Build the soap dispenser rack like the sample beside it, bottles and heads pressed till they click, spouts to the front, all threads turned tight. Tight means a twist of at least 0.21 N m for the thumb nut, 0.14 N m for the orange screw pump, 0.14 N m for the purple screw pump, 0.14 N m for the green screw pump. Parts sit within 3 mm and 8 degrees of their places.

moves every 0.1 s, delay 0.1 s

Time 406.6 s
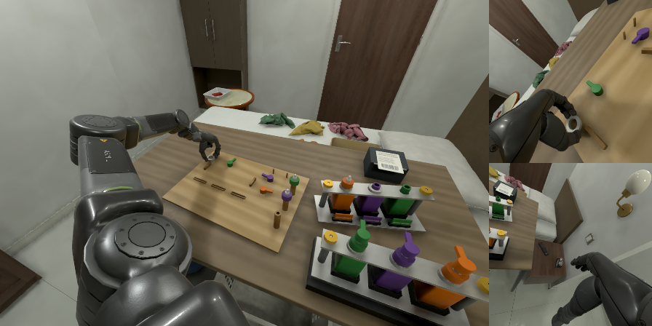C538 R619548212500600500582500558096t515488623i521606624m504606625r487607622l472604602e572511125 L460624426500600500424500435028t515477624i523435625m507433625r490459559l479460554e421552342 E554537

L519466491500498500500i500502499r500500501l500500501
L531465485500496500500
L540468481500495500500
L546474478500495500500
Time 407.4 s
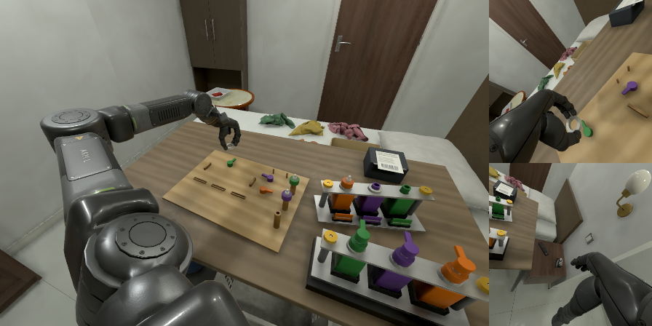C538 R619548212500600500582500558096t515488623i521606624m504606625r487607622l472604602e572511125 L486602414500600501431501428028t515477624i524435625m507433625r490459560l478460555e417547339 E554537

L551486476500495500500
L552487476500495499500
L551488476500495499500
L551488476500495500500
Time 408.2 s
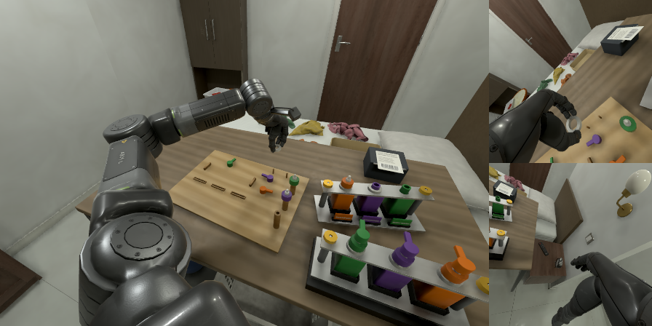C538 R619548212500600500582500558096t515488623i521606624m504606625r487607622l472604602e572511125 L527592394501600500441501419028t515477624i524435625m507433625r490458559l479460554e437557352 E554537

L552493475500495500500
L552493475500495500500r500500501l500500501
L551493475500495500500
L551494475500496500500
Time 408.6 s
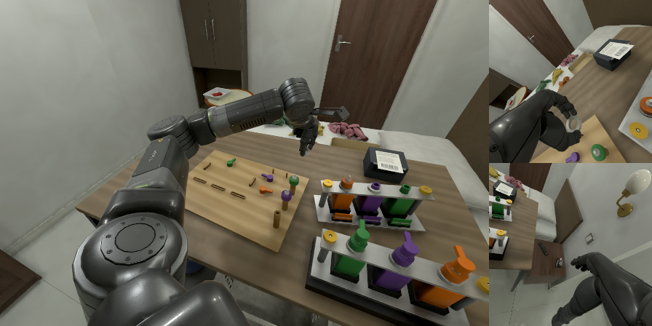C538 R619548212500600500582500558096t515488623i521606624m504606625r487607622l472604602e571511125 L548589383501600500447501415028t515477624i524435626m507433625r490458560l479460554e458561357 E554537

L552495475500496500500
L551497475501495500500e556498495
L551497475501495500500e556497491
L551498475500495500500e555496487
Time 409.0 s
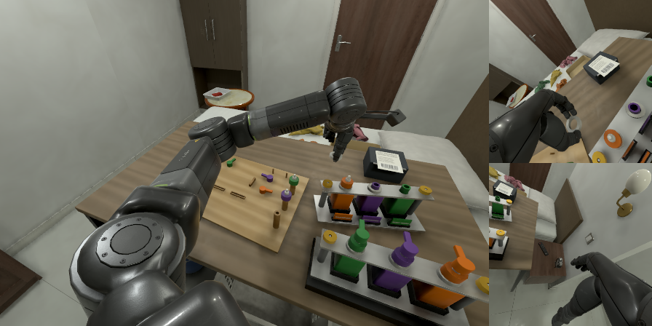C538 R619548212500600500582500558096t515488623i521606624m504606625r487607622l472604602e571511125 L569587373501600500453501412028t515477624i524435626m507433625r490458560l478460555e481562356 E554537

L551499475500495500500e555496483
L550501476500495500500e553496479
L550504475500496499500e550497476
L548508476501496499500
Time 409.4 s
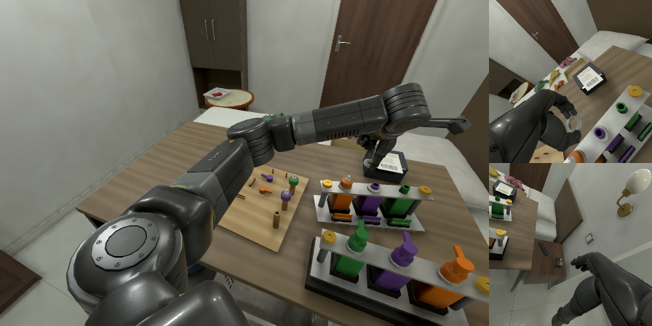C538 R619548213500600500582500558096t515488623i521606624m504606625r487607622l472604602e571511125 L590587363500600500459500409028t515477624i524435626m507433625r490458560l478460555e503560350 E554537

L544512479501496499500t500494499i499502499
L534516483500496499500
L521517490500497499500m500504499r500500499l501500499
L509514496
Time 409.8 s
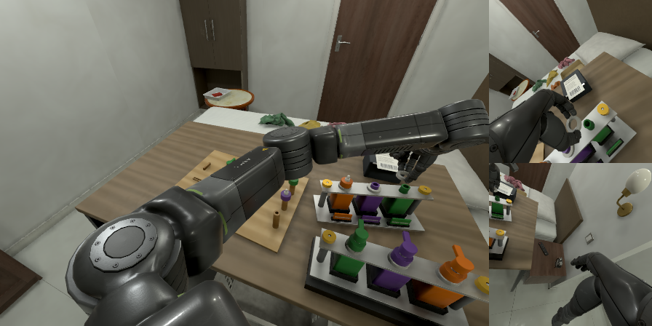C538 R619548213499600500582500558096t515488623i521606624m504606625r487607622l472604602e571511126 L608592354501600500465501406028t515477624i524435625m507433625r490458560l478460555e521560338 E554537

L501507499500499500500t500495499m500503499
hold
Lr500500501l500500501
L499498500
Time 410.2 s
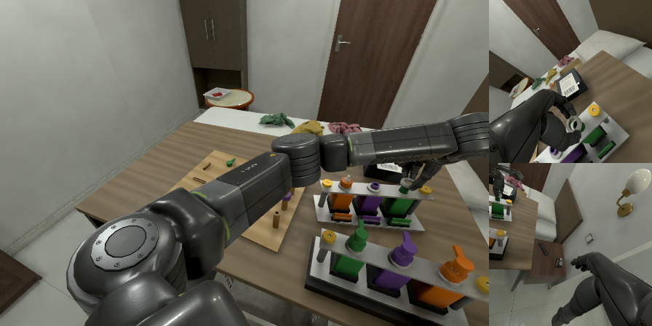C538 R619548213500600500582500558096t515488623i521606624m504606625r487607622l472604602e571511126 L611596352501600500467501406028t515477624i524435625m507433625r490458560l479460554e523562335 E554537

hold
hold
hold
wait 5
L497499501
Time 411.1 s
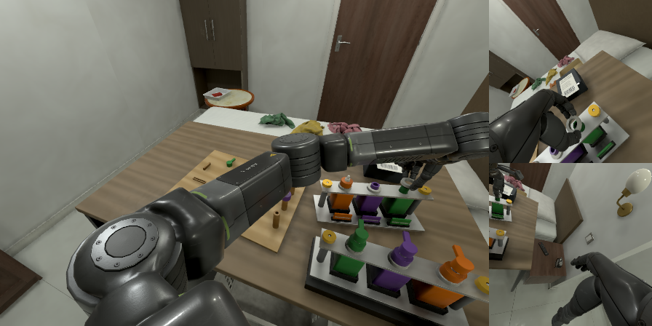C538 R619548213499600500582500558096t515488623i521606624m504606625r487607622l472604602e571511126 L611596352501600500466501406028t515477624i524435625m507433625r490458561l479460555e523562336 E554537

L496499501
hold
hold
hold
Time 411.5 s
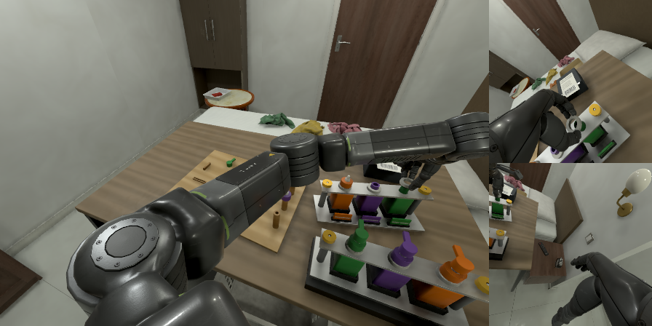C538 R619548213499600500582500558096t515488623i521606624m504606625r487607622l472604602e571511126 L610596353501600500466501406028t515477624i524435625m507433625r490458561l479460555e523562336 E554537

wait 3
L498499499502500499500
L498499498505500499500
L498501497509500498500
L499501497512500497500
L499502496513500497500
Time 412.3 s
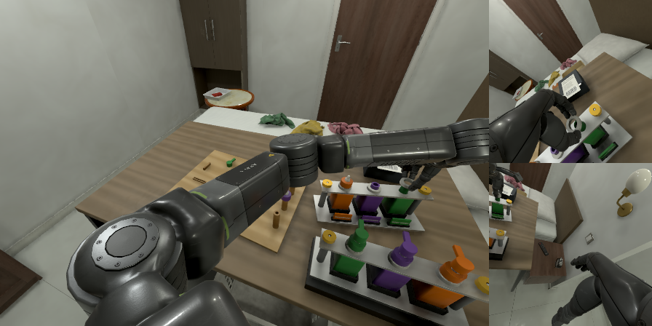C538 R619548213499600500582500558096t515488623i521606624m504606625r487607622l472604602e571511126 L610596352502600507466508406028t515477624i524435625m507433625r490458561l479460555e522563336 E554537

L499502496513499498500
L499502496512499498500
L499501497509500498500
L499502499
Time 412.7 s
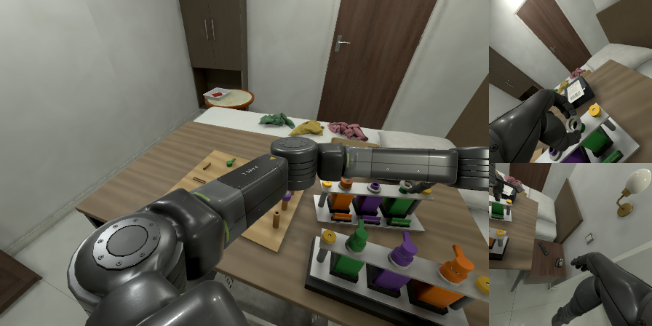C538 R619548213499600500582500558096t515488623i521606624m504606625r487607622l472604602e571511126 L610597351506597525468526409028t515477624i524435625m507433625r490458561l479460555e522565336 E554537

L498504501
L499503502e500498500
L500501503
L500498503498500501500
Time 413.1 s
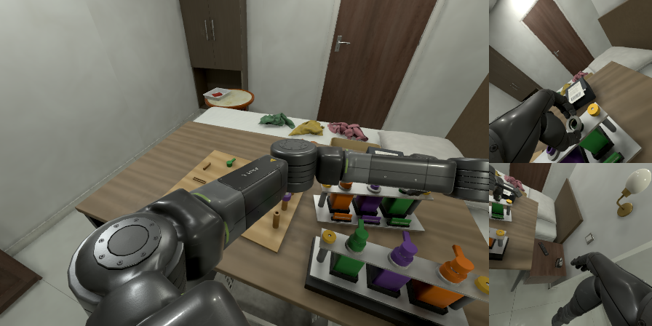C538 R619548213499600500582500558096t515488623i521606624m504606625r487607622l472604602e571511126 L610599351507596529468529410028t515477624i524435625m507433625r490458561l479460555e522566336 E554537

L499499502495500502500
L500499503491500503500
L500500504488500504500
L500500504486500504500
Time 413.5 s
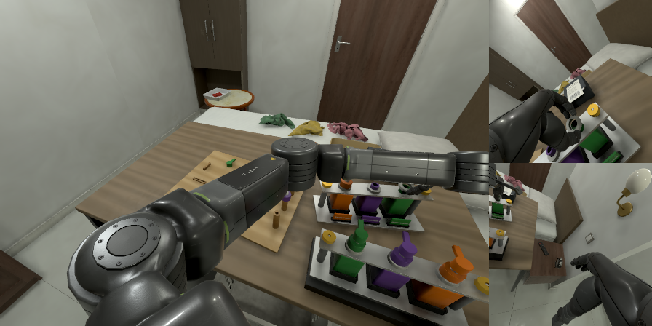C538 R619548213499600500582500558096t515488623i521606624m504606625r487607622l472604602e571511126 L611599352504597523467523408028t515477624i524435625m507433625r490458561l479460555e523565336 E554537

L500500503486500504500
L500500503488500504500
L499500502491500503500
L499500501
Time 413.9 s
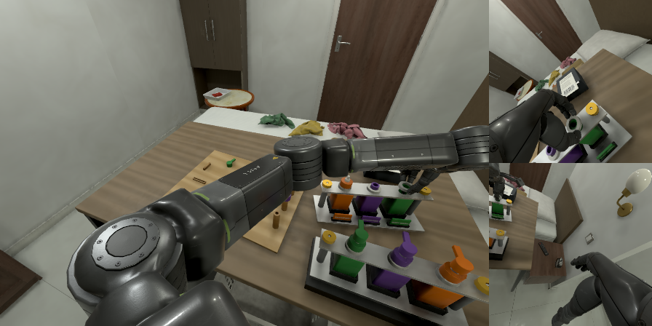C538 R619548213499600500582500558096t515488623i521606624m504606625r487607622l472604602e571511126 L611600353498600504466503406028t515477624i524435625m507433625r490458561l479460555e525563334 E554537

L499500500
L499500500
hold
hold
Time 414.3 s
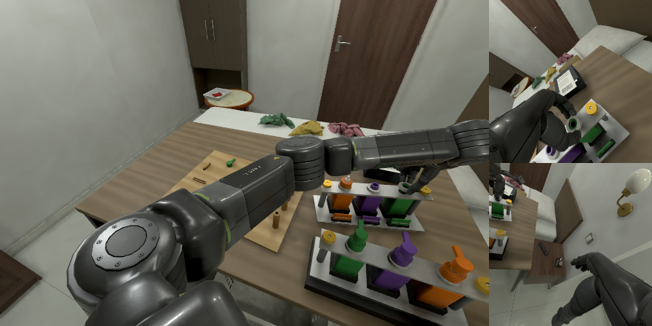C538 R619548213499600500582500558096t515488623i521606624m504606625r487607622l472604602e571511126 L611600353496600500466499406028t515477624i524435625m507433625r490458561l479460555e525563334 E554537

L498504501
L498508501
L498508500
L499505500
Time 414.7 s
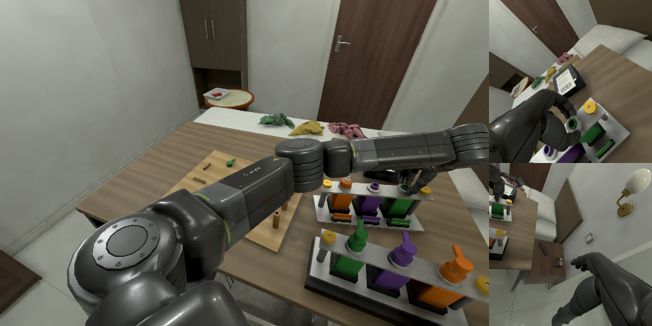C538 R619548213499600500582500558096t515488623i521606624m504606625r487607622l472604602e571511126 L611603353496600500466499406028t515477624i524435625m507433625r490458561l479460555e525564334 E554537

L499502500
hold
hold
Lt500497500i500501500m500502500
Lt500501500i500501500m500501500
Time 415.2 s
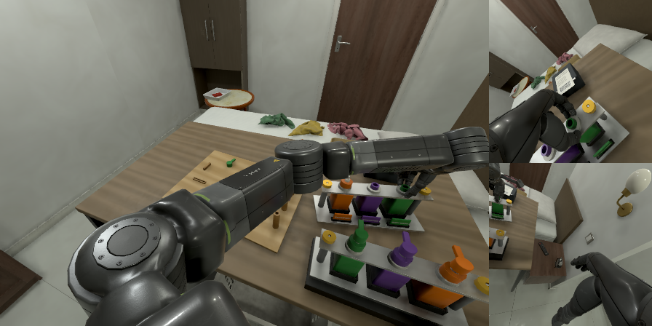C538 R619548213499600500582500558096t515488623i521606624m504606625r487607622l472604602e571511126 L611604353497600500466499406028t515477624i524435625m507433625r490458561l479460555e525565334 E554537

Li500499500m500499500
Lt500501500i500498500m500498500
Lt500502500i500497500m500497500
Lt500503500i500496500m500497500
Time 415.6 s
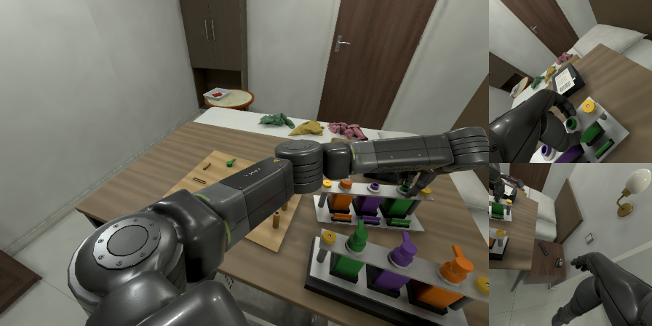C538 R619548213499600500582500558096t515488623i521606624m504606625r487607622l472604602e571511126 L611604353497600500466499406031t515479624i524434625m507431626r490458561l479460555e525565334 E554537

Lt500504500i500490500m500494500r500500502l500500502
Lt500502500i500489500r500501503l500501503
Li500490500r500502503
Li500496501r500501503l501501502
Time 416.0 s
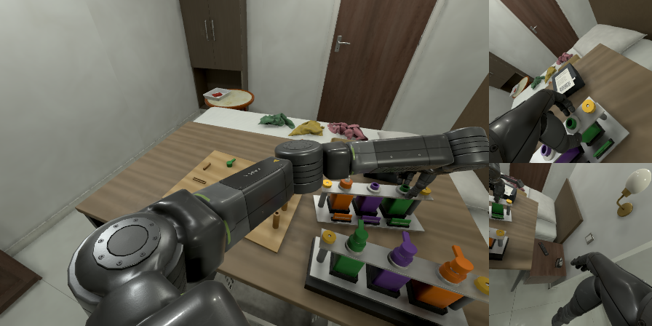C538 R619548213499600500582500558096t515488623i521606624m504606625r487607622l472604602e571511126 L611604353496600500466499406043t515482624i524424625m507426626r490459563l478460557e525565334 E554537

Li500501501
Li500503500r500500502l500500501
Ll500500501
hold
hold
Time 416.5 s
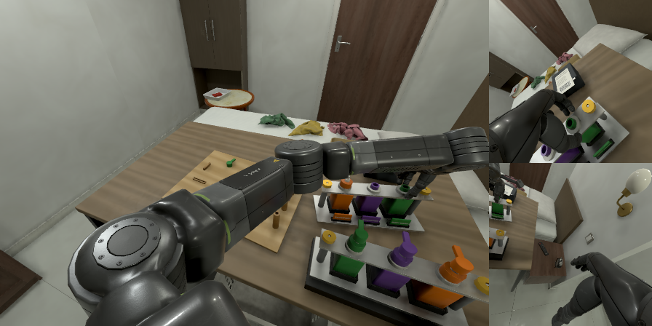C538 R619548213499600500582500558096t515488623i521606624m504606625r487607622l472604602e571511126 L611604353496600500466499406043t515482624i524424625m507425626r490460566l479461559e525565334 E554537

L499491501
L498482501
L493468500500499500500t500499500i500501500
L484460500e492481511
